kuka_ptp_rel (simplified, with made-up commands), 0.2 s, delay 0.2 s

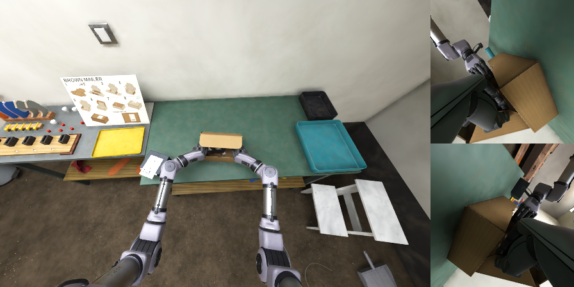R joints 8 -4 89 71 -53 -164, 598 -67 99, 97 23 -11, -24 97 -7, 0, tips 14 35 124, 21 50 125, 5 49 122, -12 43 55, -28 40 51. L joints 2 2 96 73 -45 -161, 584 131 101, 99 -10 -10, 11 99 7, 0, tips 15 -38 124, 21 -51 124, 5 -49 124, -12 -43 54, -28 -40 51. Torso joints 508. Base. Head 8 62. Camera 224 9 803, 47 7 -88, 14 -99 0

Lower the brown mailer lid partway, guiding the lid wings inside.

R: PTP_REL {A1 -3.29, A2 0.28, A3 3.96, A4 -0.18, A5 -0.40, A6 0.78}
R: GRIP(5.3)
R: SET_thumb({thumb_x 0.3, thumb_y -3.7, thumb_z 0.4})
R: SET_index({index_x 0.1, index_y 4.0, index_z -0.1})
R: SET_middle({middle_x 0.0, middle_y 3.4, middle_z 0.2})
R: SET_ring({ring_x 0.0, ring_y 0.5, ring_z -1.6})
L: PTP_REL {A1 -0.18, A2 0.35, A3 0.03, A4 0.42, A5 0.06, A6 -0.11}
